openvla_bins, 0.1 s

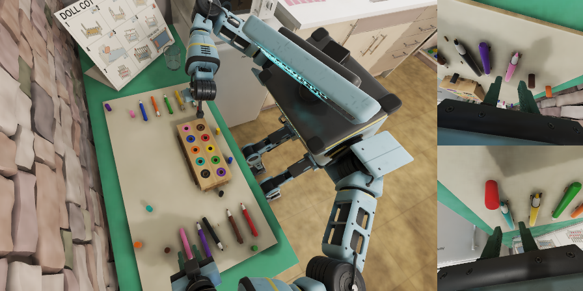R -117 -223 877, -33 -16 93, -91 31 -26, 33. L -88 311 574, -34 -16 93, -91 30 -28, 33. Base. Camera 719, 10 -48 -87

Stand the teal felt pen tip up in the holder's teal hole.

128 129 130 128 128 128 77 128 129 130 128 128 128 75 128 128 128
